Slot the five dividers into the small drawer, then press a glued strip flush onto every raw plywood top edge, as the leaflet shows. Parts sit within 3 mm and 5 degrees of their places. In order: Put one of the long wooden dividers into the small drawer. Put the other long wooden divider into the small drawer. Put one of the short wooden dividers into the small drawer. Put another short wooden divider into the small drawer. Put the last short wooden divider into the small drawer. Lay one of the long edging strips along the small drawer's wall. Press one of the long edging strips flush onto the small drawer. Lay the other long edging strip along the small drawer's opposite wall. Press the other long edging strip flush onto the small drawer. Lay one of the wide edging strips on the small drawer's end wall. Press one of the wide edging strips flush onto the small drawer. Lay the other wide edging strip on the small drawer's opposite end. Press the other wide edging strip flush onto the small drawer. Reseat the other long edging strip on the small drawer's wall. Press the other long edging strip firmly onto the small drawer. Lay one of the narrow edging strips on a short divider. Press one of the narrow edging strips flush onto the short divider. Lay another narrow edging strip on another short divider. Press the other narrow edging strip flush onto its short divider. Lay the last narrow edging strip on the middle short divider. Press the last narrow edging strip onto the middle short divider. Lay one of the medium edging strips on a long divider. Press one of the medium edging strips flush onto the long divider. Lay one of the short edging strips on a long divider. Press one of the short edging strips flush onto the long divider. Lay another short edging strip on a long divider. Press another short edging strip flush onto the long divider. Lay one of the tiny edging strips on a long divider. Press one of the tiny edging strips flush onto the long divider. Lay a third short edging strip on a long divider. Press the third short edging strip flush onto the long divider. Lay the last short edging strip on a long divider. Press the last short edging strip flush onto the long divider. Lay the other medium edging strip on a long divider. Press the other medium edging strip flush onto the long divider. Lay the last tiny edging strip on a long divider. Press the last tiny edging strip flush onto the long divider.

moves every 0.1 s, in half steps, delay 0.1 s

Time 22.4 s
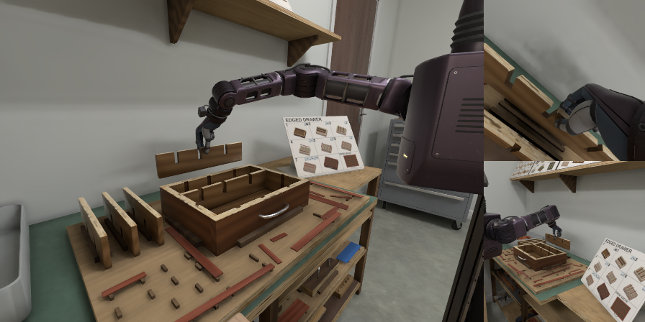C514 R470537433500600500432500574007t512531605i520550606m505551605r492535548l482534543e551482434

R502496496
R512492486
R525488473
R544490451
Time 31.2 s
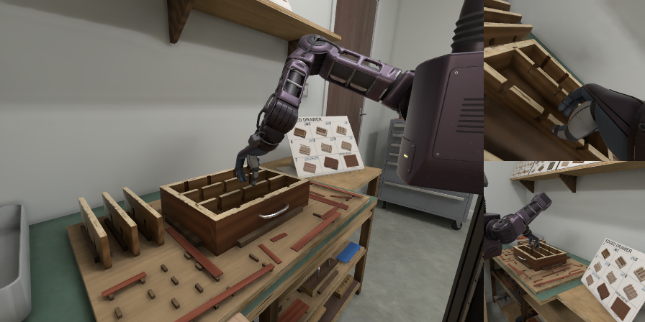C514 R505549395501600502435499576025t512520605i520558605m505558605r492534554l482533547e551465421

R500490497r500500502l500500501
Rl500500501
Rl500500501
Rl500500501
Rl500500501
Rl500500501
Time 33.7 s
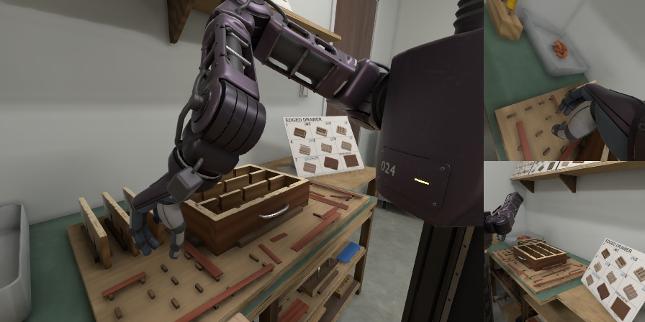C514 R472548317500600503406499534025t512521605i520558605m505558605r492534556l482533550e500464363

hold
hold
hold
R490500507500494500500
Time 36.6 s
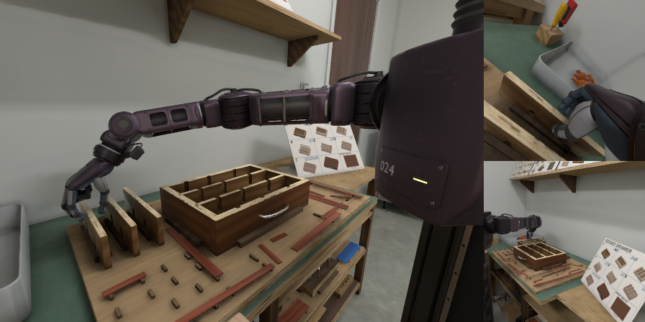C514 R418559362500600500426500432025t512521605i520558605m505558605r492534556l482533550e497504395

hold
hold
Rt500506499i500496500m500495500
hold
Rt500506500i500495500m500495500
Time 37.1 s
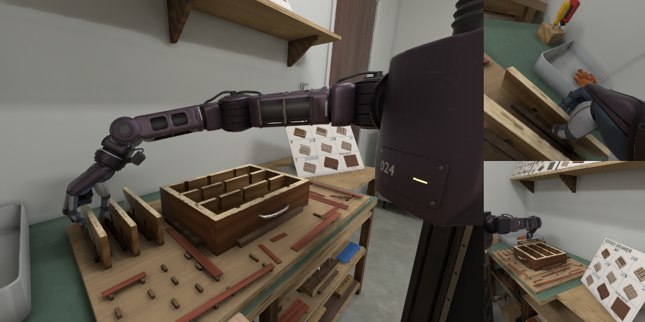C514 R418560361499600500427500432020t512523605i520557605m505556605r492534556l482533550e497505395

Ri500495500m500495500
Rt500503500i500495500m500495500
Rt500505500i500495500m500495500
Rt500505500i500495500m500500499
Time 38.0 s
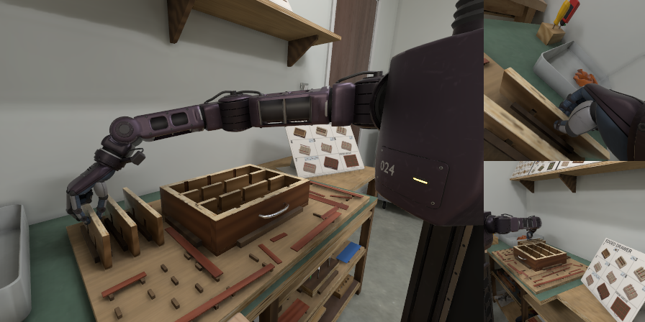C514 R418560361499600500427500432008t513528605i520549605m505549605r492534555l482533549e497505395

R500468497i499493498r500500498l501500498
R503446498r500500498
R504428499r500500498l501500498
R503418498
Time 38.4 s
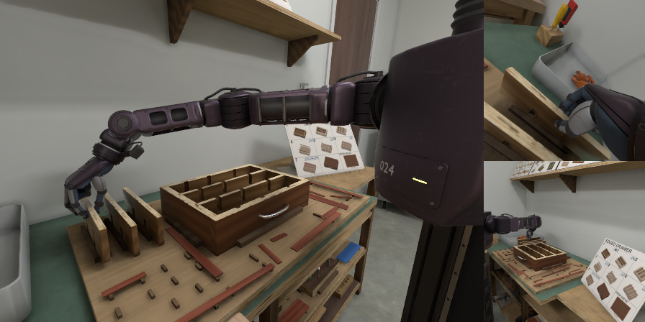C514 R418555361499600500427500432007t513529604i520549605m505549605r492534552l483533547e497502395

R500420497t501515495r500500498l500500498e502456499
R500434497e499462496
R503452498e498472497
R503476498r500501498l500501499
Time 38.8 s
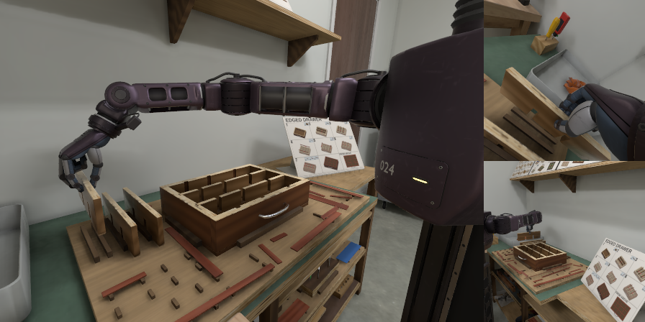C514 R418540361499600500427499432007t512529604i520549605m505549605r492534550l482533545e498494396

hold
hold
hold
hold
Rr500501499l500501499
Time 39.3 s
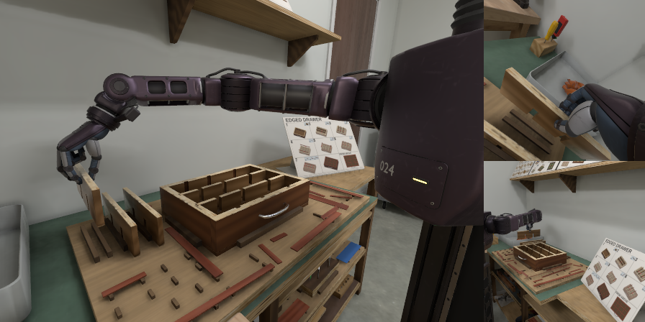C514 R418537361499600500427500432007t512529604i520549605m505549605r492534548l482534544e498492396

R503496498
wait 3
R518492504
R537488511
R563488524500500500500
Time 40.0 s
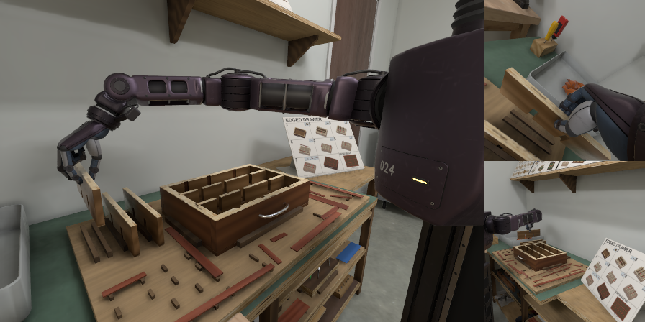C514 R419537361499600500427500432007t512529604i520549605m505549605r492535547l482535543e499492397

R586494532
R607496539e572482601
R616498543500498497500e580486595
R622498543e588492589
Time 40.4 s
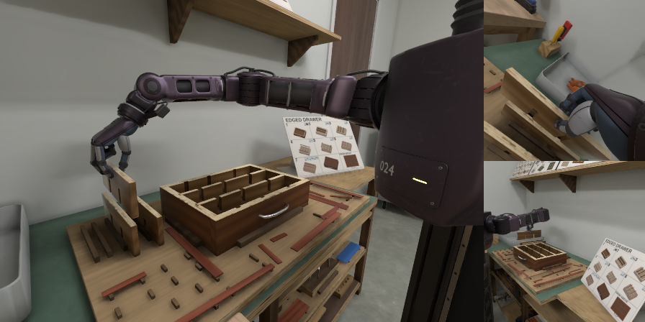C514 R437536369499600500427499432007t512529604i520549605m505549605r492535547l482535543e514488420

R619500543e591502580
R620500545
R617500544
R608502538500498497500
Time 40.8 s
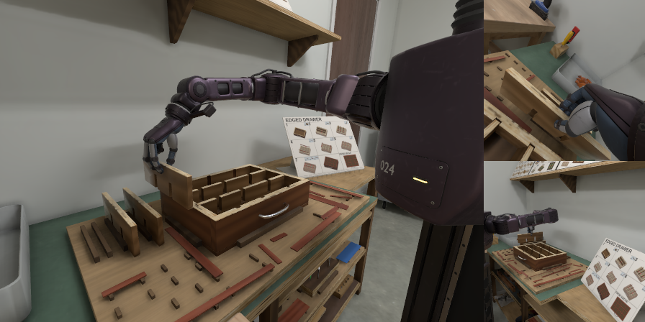C514 R461536377500600500427500432007t512529604i520549605m505549605r492535547l482535543e533490435

R592504533
R569506525
R543506516
R522504507
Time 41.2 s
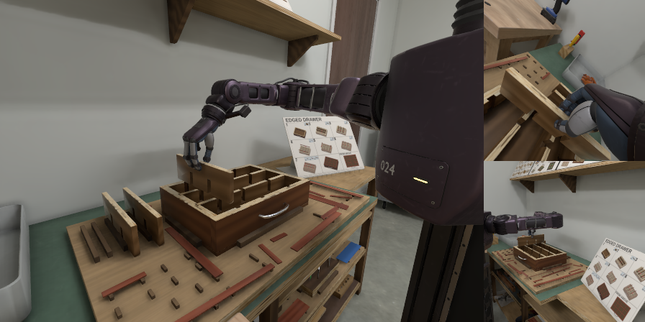C514 R477537383500600500428500431007t512529604i520549605m505549605r492535547l482535543e545493440

hold
R500500497
hold
hold
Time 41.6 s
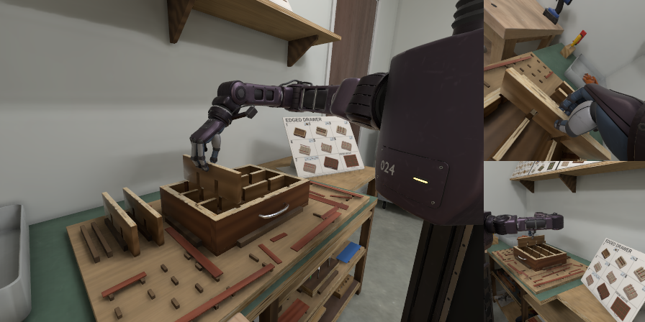C514 R479537384501600500428501431007t512529604i520549605m505549605r492535547l482535543e548494441

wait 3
R499498498
Rt500515495i498492497m500493498r499501499
hold
hold
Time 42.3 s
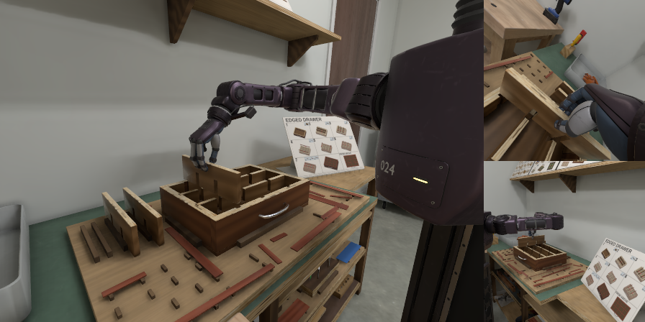C514 R479537384501600500428501431007t512529604i520549605m505549606r492536547l482535543e547494441

R500504500
R498510501
R500510500497500500500
R502508499
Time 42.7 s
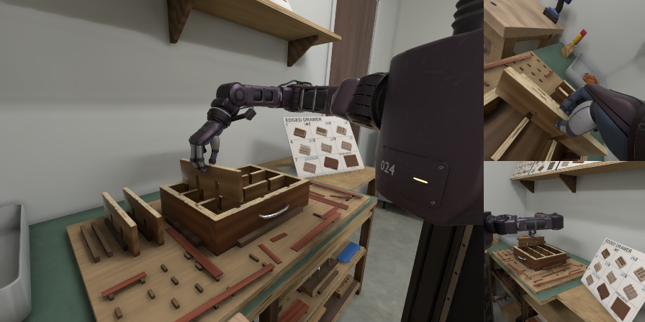C514 R479539385501600500428501431007t511529604i519549605m505550606r491536547l482535543e547495441

R502510499500500500500m500492496
R499514498
R499516498
R498518501
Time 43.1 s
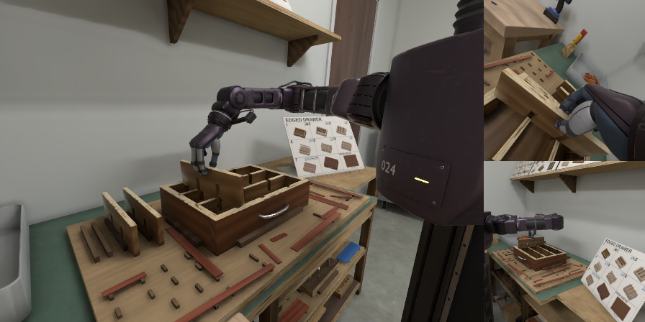C514 R479541384500600499428500431007t512529604i519549605m506549606r491536547l482535543e548495441

hold
R498514501
hold
hold
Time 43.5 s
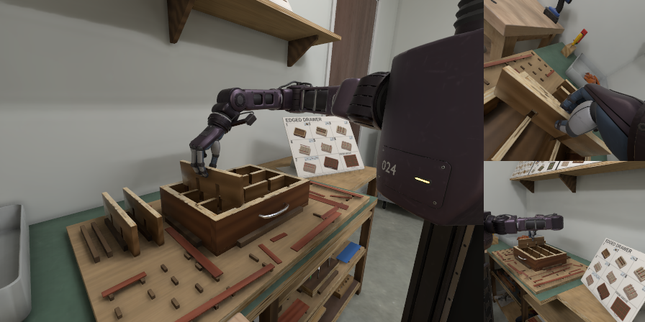C514 R479542384500600499428500431007t511529604i519548605m506549605r491536547l482535543e548495441

hold
R497506500500504500500t502514495
R495504496500510500500
R493502497500512500500
R493502497501510502500
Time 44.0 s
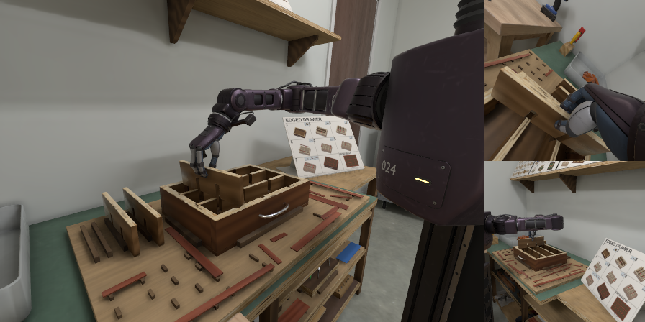C514 R478541384500600499425500434007t511529604i519548605m506549605r491536547l482535543e547495441

R497506500499506506500
R501512502496502508500
R503516505496500508500t503514495i499494498m498491496
R503518505496498508500
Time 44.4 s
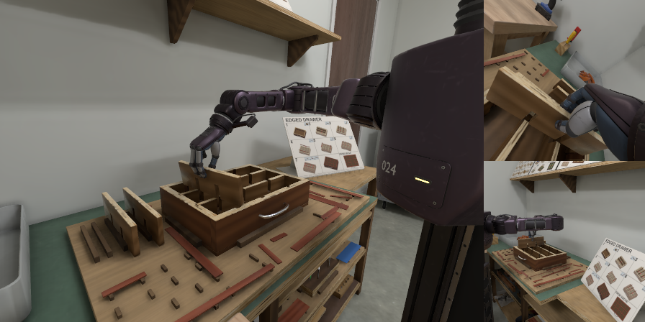C514 R478542384496600498423495436007t511530604i519548605m506550606r491536547l482535543e549496441

R502518503
hold
hold
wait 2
R497508500500504500500
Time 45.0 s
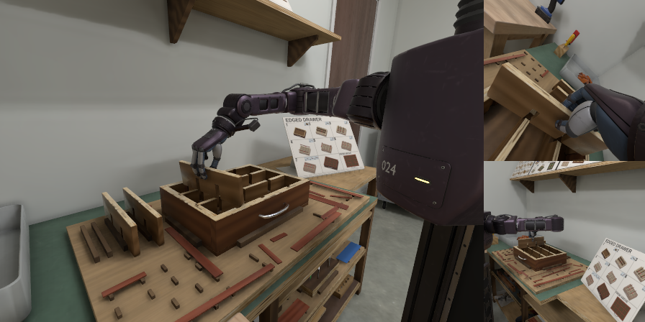C514 R479543384493600496424492435007t511530604i519549605m505550606r491536547l482535543e551497442

R496506498500508500500
R493504497500510500500
R493502497501510502500
R496504501500508503500
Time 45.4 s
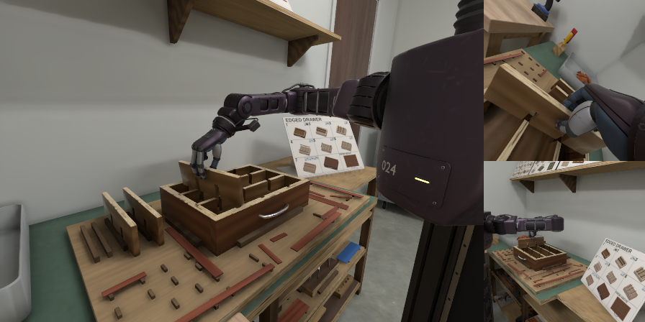C514 R478543384492600496422492438007t511530604i519549605m505550606r491536547l482535543e551497442

R498506501497504507500t504513496m500489495
R501510504496502508500
R503512505494500509500
R505514507493500510500
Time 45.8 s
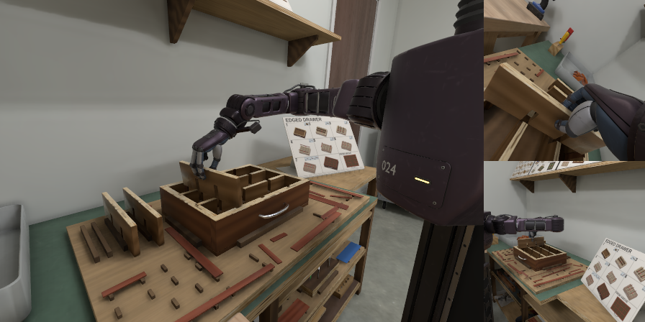C514 R478543384488599495420487441007t512529604i520549605m506550606r491536547l482535543e554498442

R505516504494500509500
R502514503496500505500
hold
hold
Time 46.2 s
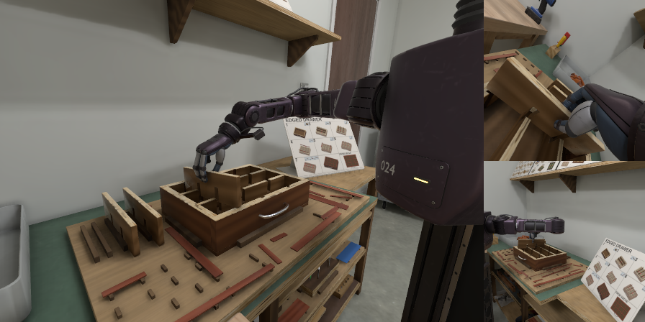C514 R479546385483598491421481441008t513529604i519548605m506549606r491536547l482535543e557499443

hold
hold
R498500501
R497500502
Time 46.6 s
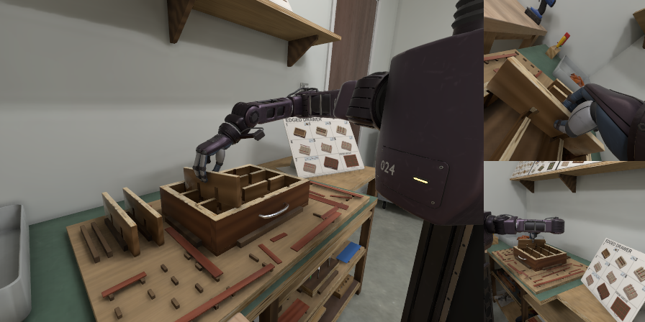C514 R479546385483598491421481441008t513529604i519548605m506549606r491536547l482535543e557499443

R495500503501498502500
R495500503t502515495i500495498
R500500500505498504500
R503500493512500506500
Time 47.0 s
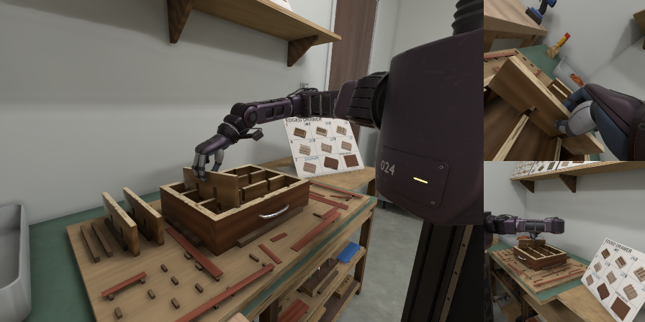C514 R478546386482598492422481440007t513529604i520548605m506549606r491536547l482535543e557499443

R505498489516500508500
R506498488515500511500
R506498491510500507500
hold
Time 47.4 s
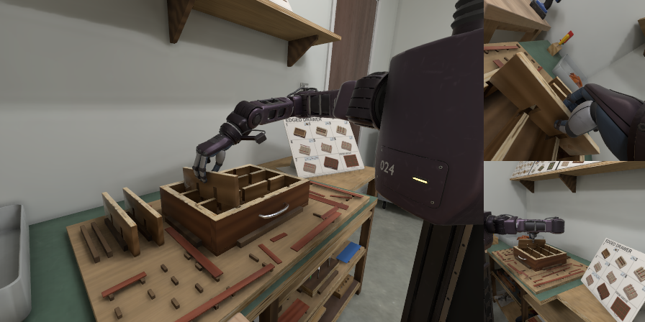C514 R478546385476597501423482439007t512529604i520548605m506549606r491536547l482535543e556499443

Rm498490494
R501498494
hold
hold
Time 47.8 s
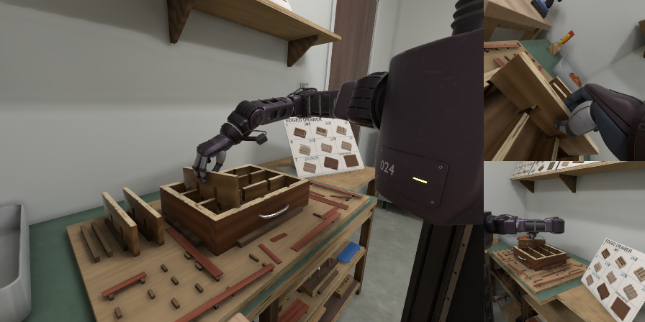C514 R478546385476597502423482438007t512529604i520548605m504549605r491536547l482535543e556499443

hold
R500500500
R500500503501498502500
R501500502505498504500
R502498496509498506500
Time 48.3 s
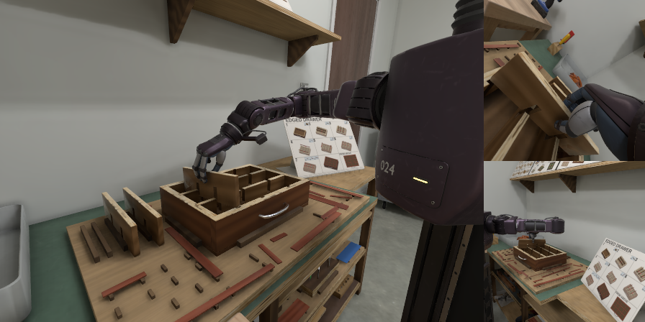C514 R478546386476597502424482438007t512529604i520548605m504549605r491536547l482535543e556499443

R503498490514500510500
R506498488515500511500
R505498489510500507500
hold
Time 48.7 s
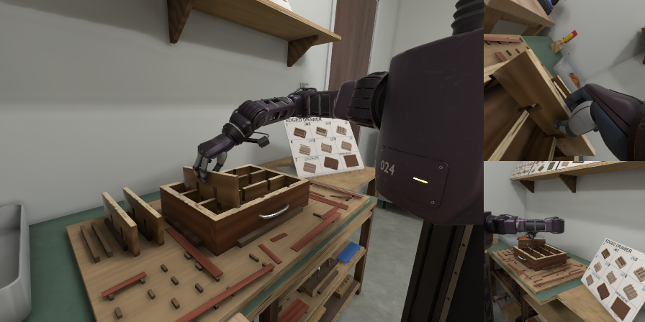C514 R479545385470595510425483436007t512529604i520548605m504549605r491536547l482535543e555499443

hold
hold
hold
R502500499500498500500
R500500503501498502500
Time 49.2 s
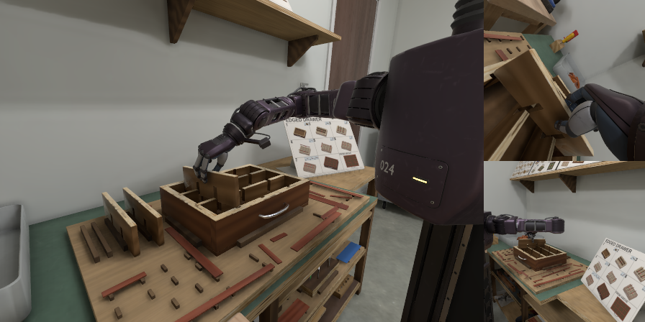C514 R479545385469595511425483436007t512529604i520548605m504549605r491536547l482535543e555499443

R500500500502498503500
R500500497506498505500
R503502493511498509500
R505502489515500511500
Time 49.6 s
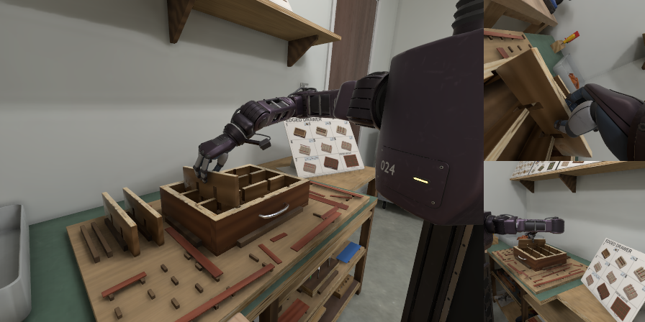C514 R478545385467593513427483434007t512529604i520548605m504549605r491536547l482535543e555499443

R505500489513500508500
hold
hold
hold
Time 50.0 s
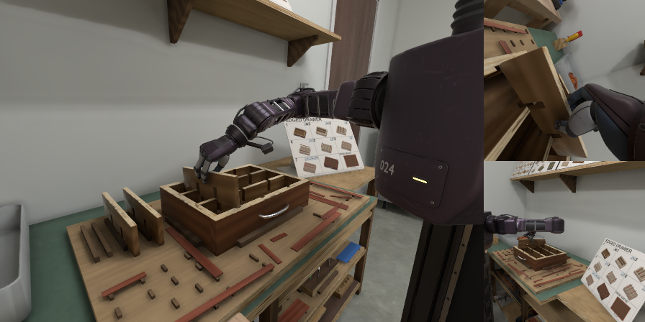C514 R479546385463591520428485433007t512529604i520548605m504549605r491536547l482535543e554499442

hold
R502500499
R498500501500498503500
R500500500502496503500
R500500497507498507500
R504500495513500511500
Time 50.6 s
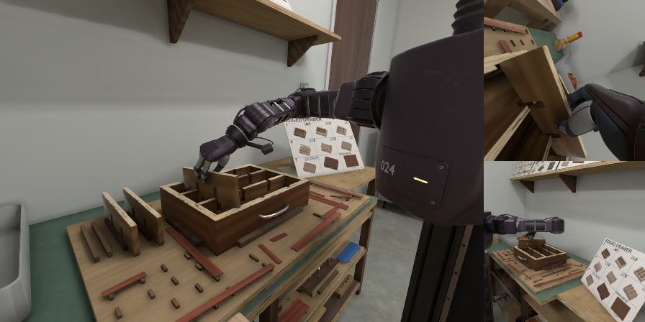C514 R479546385461590520429484431007t512529604i520548605m504549605r491536547l482535543e555499443

R506500491514500512500
R506500491511500509500
hold
hold
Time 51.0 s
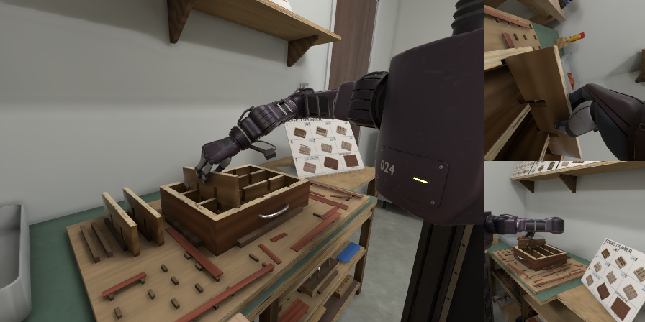C514 R479546385455585527430485430007t512529604i520548605m504549605r491536547l482535543e553500442

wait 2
R500500497
R498500501501498502500
R500500500502498503500
R502500499506498505500
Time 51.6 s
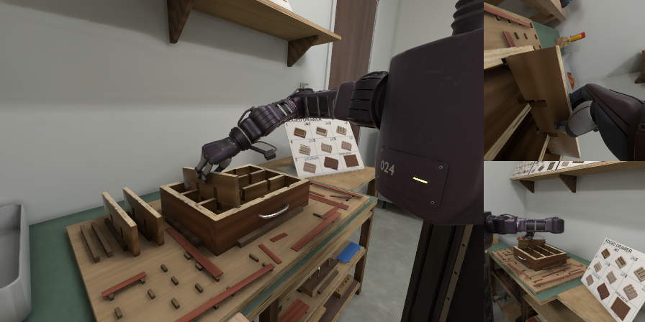C514 R479546385455585527430485430007t512529604i520548605m504549605r491536547l482535543e553500442

R503500493511500509500
R503502490515500511500t501515495i498494498m501491496
R501500492511500509500
hold
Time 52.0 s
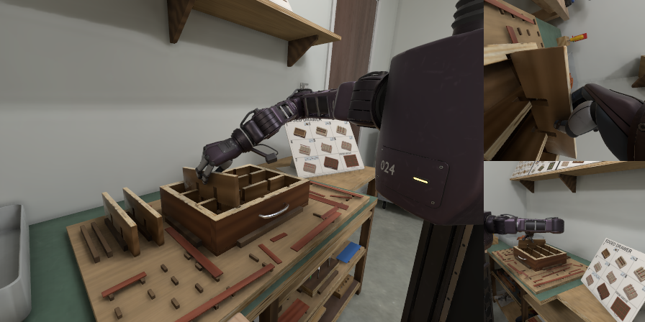C514 R479546385450580533431486429007t512528604i520548605m504549605r491536547l482535543e552500442

hold
hold
hold
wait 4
R499488498499500498500
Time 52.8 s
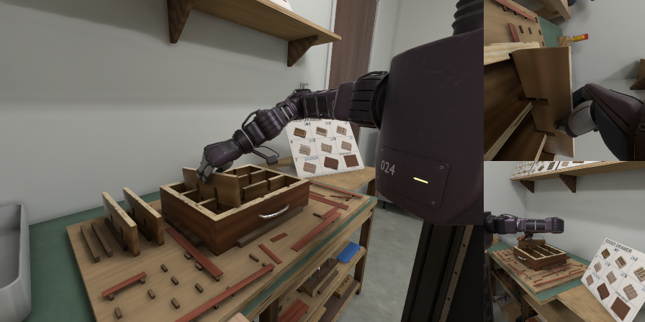C514 R479546384449579534432487428007t513528605i520548605m506549605r491536547l482535543e551500442

R497476500498500497500
R497466502498500497500
R497466502496500498500
R498466501495500496500
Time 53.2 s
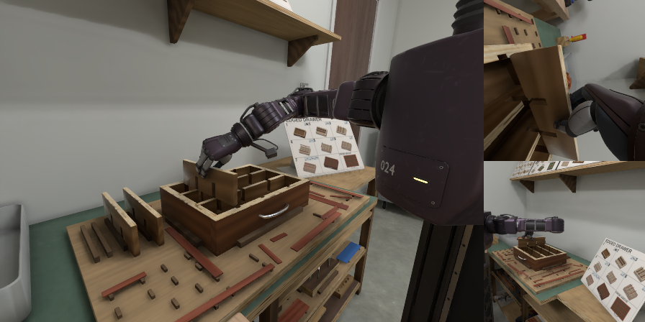C514 R478541385450580533431487429007t513528605i520549605m506548605r491536547l482535543e552499442

R496466501495500496500
R488472504497500495500
R478482503498500497500
R473490504495500496500
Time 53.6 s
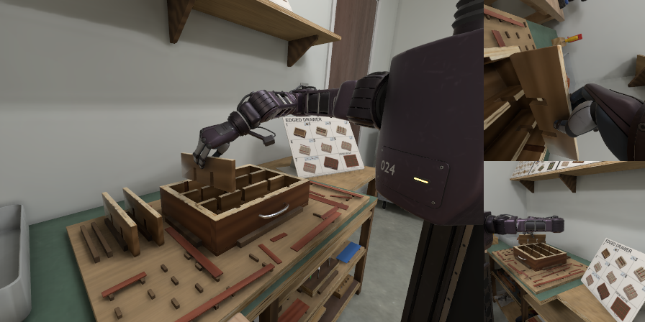C514 R477535385453583530431487429007t513528605i520549605m506548605r491536547l482535543e553498442

R475496503491500491500
R484502502485500486500
R493506497482500481500t499515495i500495498e499492498
R502510496478500479500
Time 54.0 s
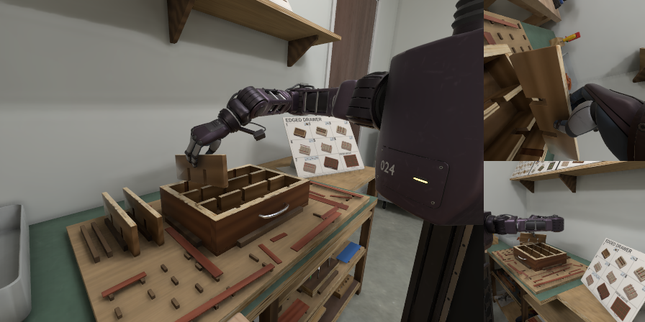C514 R473536386459588524430486430007t513528605i520549605m506548605r491536547l482535543e551497442

R504510495477500477500
R504512495477500477500
R504512495477500477500
R504512495477500477500
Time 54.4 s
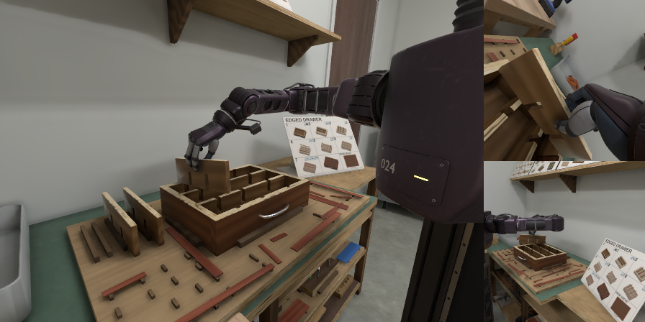C514 R474538385473596509428486432007t512528605i521548605m506548605r491536547l482535543e551496442

R504512495477500477500
R504510495479500481500
R504506495481500484500
R505498497489500491500t502516495
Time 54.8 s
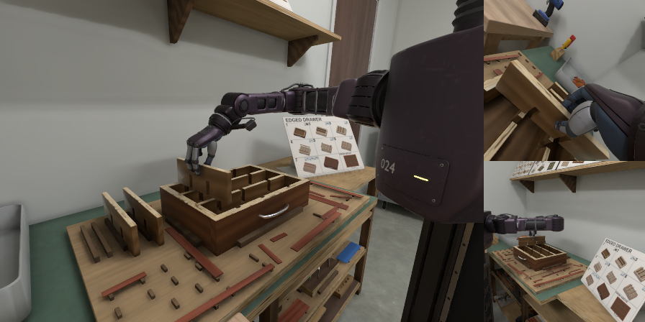C514 R475541384487599493426486434007t511528605i521548605m506548605r491536547l482535543e550497442

R504488499
R510486500
R514488500
R518492502
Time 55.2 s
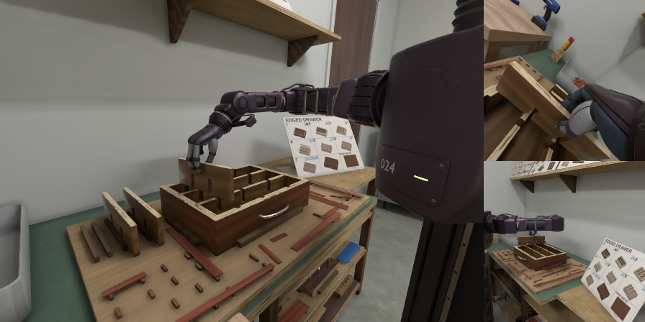C514 R476539384490599490425486435007t511528605i521548605m506548605r491536547l482535543e552497442

R518496502t503516494
hold
hold
R500498497
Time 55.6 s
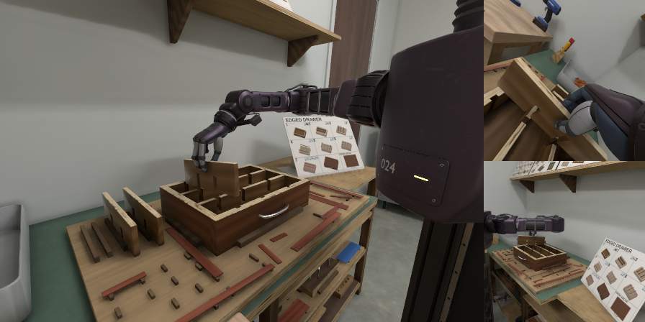C514 R479538385489599490425485435007t512528605i521549605m506548605r491536547l482535543e554497443

hold
hold
R500502497506498501500
R502504496511498505500
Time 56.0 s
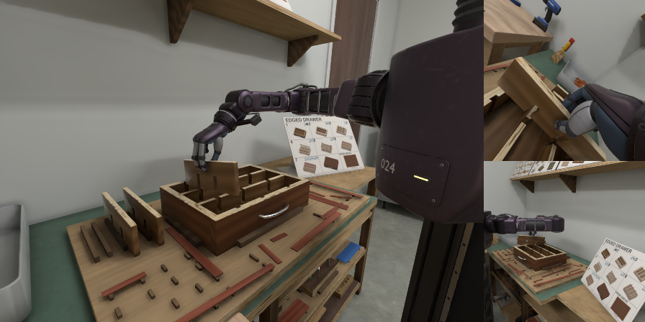C514 R479539385489599491426486434007t512528605i521549605m506548605r491536547l482535543e554497442

R504506495515498507500
R504506495515496507500
R502506496515496507500
R502504496512498506500
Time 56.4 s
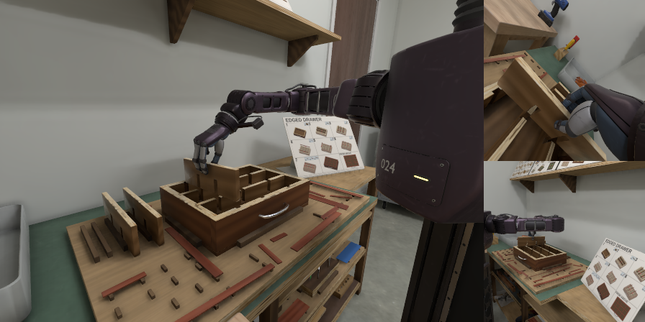C514 R479540384485599500428489432007t512528605i521549605m506548605r491536547l482535543e553497442

R502502496t503516495
R500500497503500500500
hold
hold
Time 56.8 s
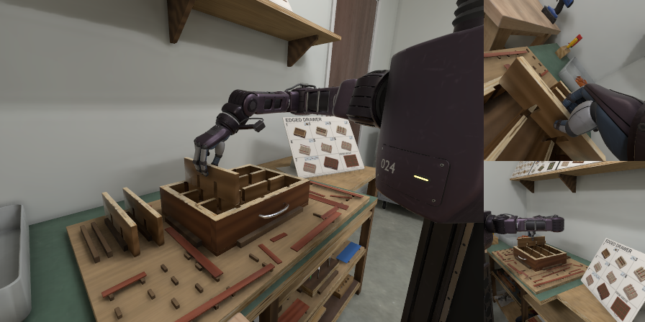C514 R479541384484599504428491431007t513528605i521549605m506548605r491536547l482535543e553497442

hold
R500500500501496502500
R498502501503494500500
R498504501502494499500
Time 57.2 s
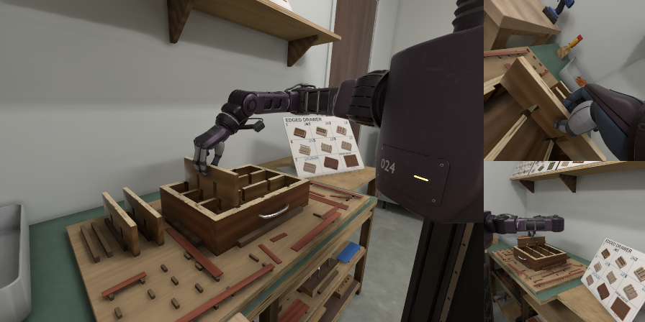C514 R479541385483598504430491430007t513528605i521549605m506548605r491536547l482535543e553497442

hold
hold
R502498499
hold
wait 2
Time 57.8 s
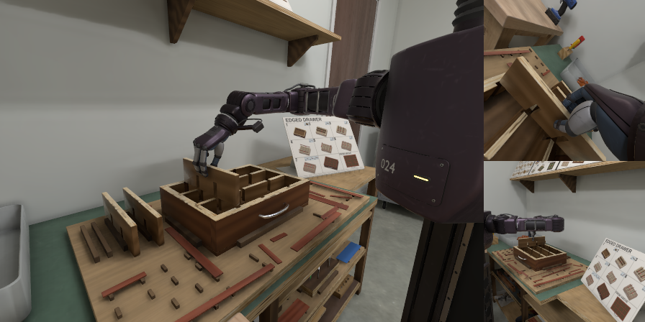C514 R479541385484599504430491429007t513528605i521549605m506548605r491536547l482535543e553497442

R502496496
R502494496503496500500
hold
R500498497502496499500
R500502497
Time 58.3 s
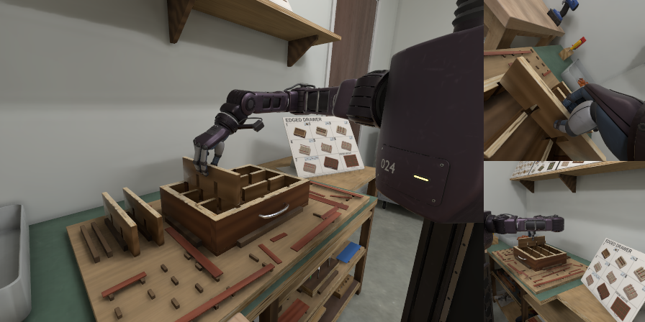C514 R479541385484599505432492427007t513528605i521549605m506548605r491536547l482535543e552497442

R500504497500498500500
hold
hold
hold
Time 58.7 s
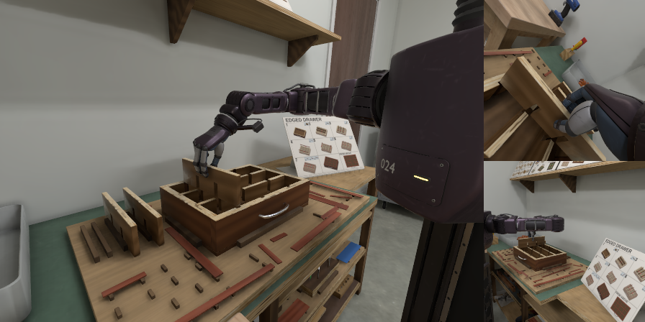C514 R479541385484599504433492427007t513528605i521549605m506548605r491536547l482535543e552497442

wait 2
R500502497
R500504497
R500508497503500500500
R500510497t503517494i499495499m498492496
R500514497
